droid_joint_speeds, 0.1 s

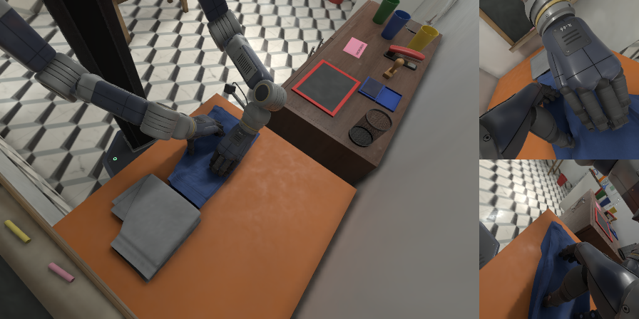R joints -64 19 40 80 24 -82 -84, 357 111 21, 12 5 -99, -27 96 1, 90, tips 15 -6 125, 21 99 125, 4 99 126, -12 99 122, -28 99 105. L joints 52 28 -66 78 62 -78 -65, 442 135 21, -8 -4 -100, -26 96 -2, 90, tips 15 6 124, 21 -99 125, 4 -99 126, -13 -99 122, -27 -97 106. Torso joints 591. Camera 685 -80 625, -31 36 -88, 60 79 12

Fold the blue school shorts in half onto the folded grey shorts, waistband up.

[0.00, 0.00, 0.00, -0.04, 0.01, 0.04, -0.01, 0.06, 0.000, 0.000, 0.000, 0.000, 0.000, 0.000, 0.000, 0.000, 0.000, 0.000, 0.000, 0.000, 0.000, 0.000, 0.000, -0.02, 0.00, 0.00, -0.05, 0.00, 0.03, -0.03, 0.06, 0.000, 0.000, 0.000, 0.000, 0.000, 0.000, 0.000, 0.000, 0.000, 0.000, 0.000, 0.000, 0.000, 0.000, 0.000, 0.000]
